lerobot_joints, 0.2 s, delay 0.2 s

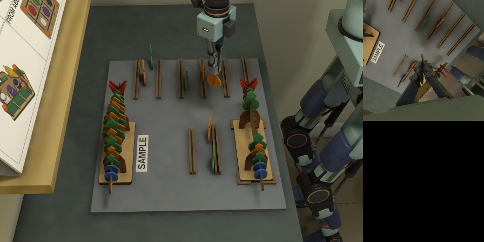R joints -37 28 -34 109 21 50 37, 478 83 195, -1 1 -100, -69 -72 0, 3. Torso joints 403. Base. Camera 672 1150 1097, -6 -69 -72, -99 10 -1
{"j1.pos": -37.1, "j2.pos": 28.2, "j3.pos": -33.5, "j4.pos": 108.8, "j5.pos": 20.7, "j6.pos": 49.6, "j7.pos": 36.9, "grip.pos": 2, "t1.pos": 402.7, "forward.pos": 0.0, "left.pos": 0.0, "turn_left.pos": 0.0}

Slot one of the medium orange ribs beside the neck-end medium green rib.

{"j1.pos": -44.7, "j2.pos": 24.6, "j3.pos": -28.7, "j4.pos": 109.3, "j5.pos": 16.2, "j6.pos": 51.1, "j7.pos": 34.9, "grip.pos": 0, "t1.pos": 402.7, "forward.pos": 0.0, "left.pos": 0.0, "turn_left.pos": 0.0}
